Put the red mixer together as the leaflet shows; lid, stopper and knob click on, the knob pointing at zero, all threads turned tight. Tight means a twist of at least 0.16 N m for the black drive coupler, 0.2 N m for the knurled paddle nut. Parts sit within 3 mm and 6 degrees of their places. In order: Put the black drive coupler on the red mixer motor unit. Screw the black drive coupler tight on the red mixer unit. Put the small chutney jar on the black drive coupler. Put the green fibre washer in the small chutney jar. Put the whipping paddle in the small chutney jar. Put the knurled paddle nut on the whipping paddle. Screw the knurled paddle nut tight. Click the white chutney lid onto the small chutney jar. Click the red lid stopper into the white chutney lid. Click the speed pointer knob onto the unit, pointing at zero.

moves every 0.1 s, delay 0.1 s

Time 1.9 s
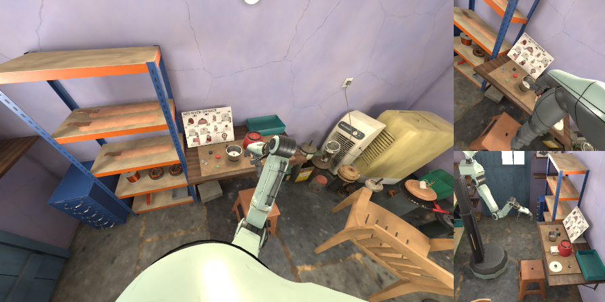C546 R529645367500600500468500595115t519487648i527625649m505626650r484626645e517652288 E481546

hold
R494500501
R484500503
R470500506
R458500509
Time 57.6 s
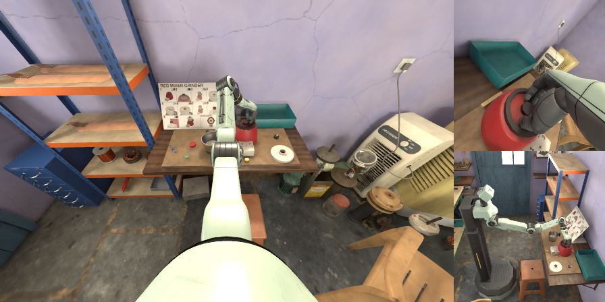C546 R524627433502600500595498532040t520525649i531584650m509585650r487548576e496598337 E500546

R500501499500472500500
R501501499500466500500t499501500r500500502
R502501500500462500500t498504500i500499500m499499500r500500501
R501501500500460500500t498508499i499497499m499497499r500500498
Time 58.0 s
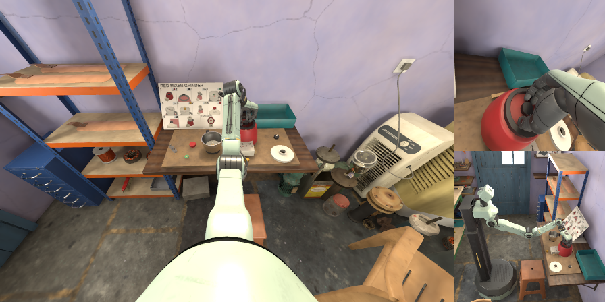C546 R524627433502600501571498570041t521524649i531584650m509585650r487548580e500609333 E500546

R501501500500460501500t499511498i499495499m500495499r500500496
R502501500500460501500m500496499
R502501500501459501500t499497501i501503501m500502501r500500502
R502500500501460501500t498495501m500504501
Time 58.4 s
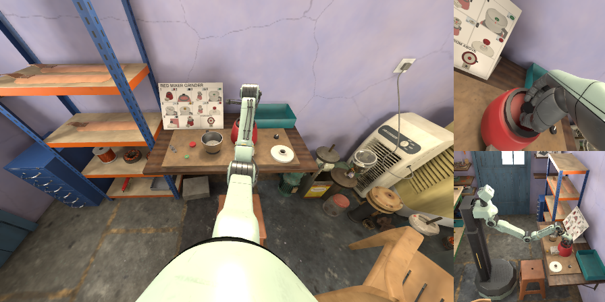C546 R524627433501600501517499599028t522533648i530579649m508580649r487548576e510614329 E500546

R503500500500460501500t497494501
R502501500500463501500i500501500
R501501500500467502500t498497501
R500501501500470502500t499501501i500497500m500500501
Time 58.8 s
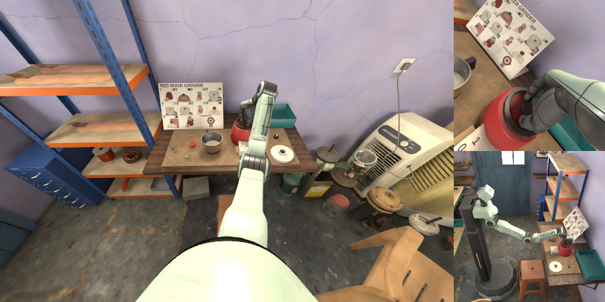C546 R525627433500600501460499591037t519527649i531584650m508583649r487548579e520607331 E500546

R501501501500474501500t500506500i500494500m500496501
R501501500500480501500t500508499
R500501500501488501500t500508499i500494500m500494500
R500501500501497500500m500494500
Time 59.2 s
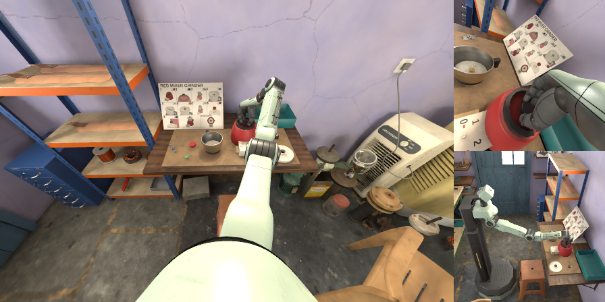C546 R525627433499600501430499571029t520532649i531579650m508580650r487548579e525593335 E500546

R500501500500508500500t500502499i500498499m500499499
R500501500500517500500t500505498i499496498m500499498r500500499
R500501500500524500500t501509498i499495498m500497498r500500496
R500501500500528500500t502510498
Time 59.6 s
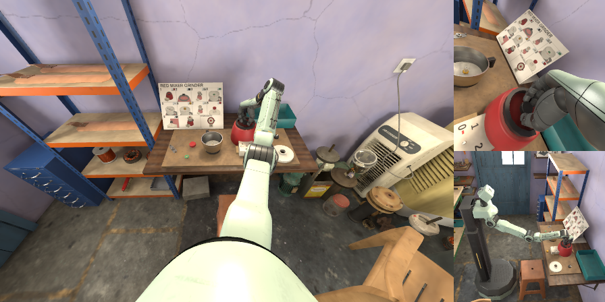C546 R525627432499600501442499582026t519533648i531578650m508578649r487548579e524598333 E500546

R500500500500531500500m500496499r500500496
R499500501500535500500i499494499r500500497
R499501501500538500500t503509498r500500497
R499501500500539499500r500501497
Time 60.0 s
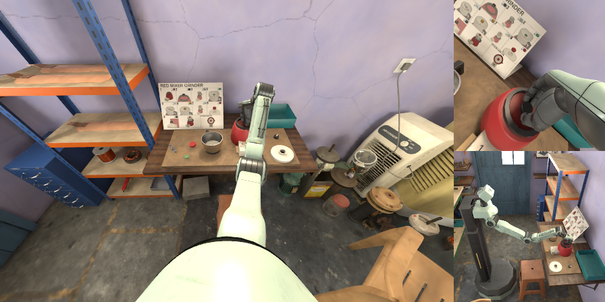C546 R525627432499600501489499599024t519533648i531577650m508577649r487548574e518611329 E500546

R499501501500540499500
R499501501500541499500r500501497
R498501501500541499500
R498501501500540499500r500501497
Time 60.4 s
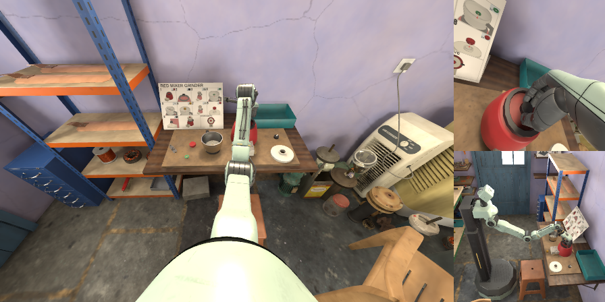C546 R525627432500600501548499588024t519533648i531577650m508577649r487550570e508615329 E500546

R499501501500539499500
R499501501500538498500t503508499i499496499m500498500
R499500501500532498500t501503500i500499500m500499500r500500501
R499501501500524499500t501500500i500501500m500500499r500499501
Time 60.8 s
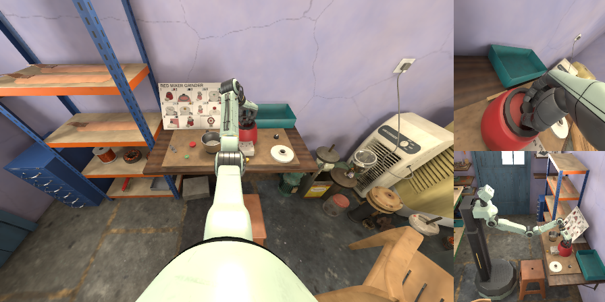C546 R525627432501600501588499547025t518533648i531577650m508577650r486550568e499606334 E500546

R499501501500514499500t501499500m500500499
Ri500501500m500501500
Rt502499500i500501500m500501500
Rt502497500i500503500m500503500
